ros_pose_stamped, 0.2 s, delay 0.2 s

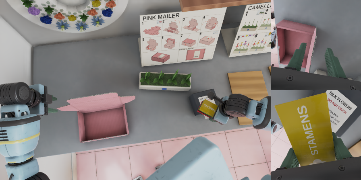R 323 -404 129, 0 -2 -100, 57 -82 1, 56. L 651 236 251, -5 -17 -98, 96 -29 0, 41. Base. Camera 369 -1 1015, 24 -12 -96, -43 -90 0
right_pose: {position: {x: 0.3228, y: -0.4041, z: 0.1291}, orientation: {x: 0.954, y: 0.298, z: -0.002, w: 0.008}}
right_gripper: {position: 0.0556}
left_pose: {position: {x: 0.6505, y: 0.2364, z: 0.2507}, orientation: {x: 0.801, y: 0.593, z: -0.072, w: 0.053}}
left_gripper: {position: 0.0405}
base: {forward: 0.0000, left: 0.0000, turn_left: 0.000}

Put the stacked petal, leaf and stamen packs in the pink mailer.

right_pose: {position: {x: 0.3364, y: -0.3060, z: 0.1283}, orientation: {x: 0.974, y: 0.224, z: -0.001, w: 0.006}}
right_gripper: {position: 0.0499}
left_pose: {position: {x: 0.6507, y: 0.2365, z: 0.2504}, orientation: {x: 0.800, y: 0.593, z: -0.072, w: 0.053}}
base: {forward: 0.0000, left: -0.0001, turn_left: 0.000}
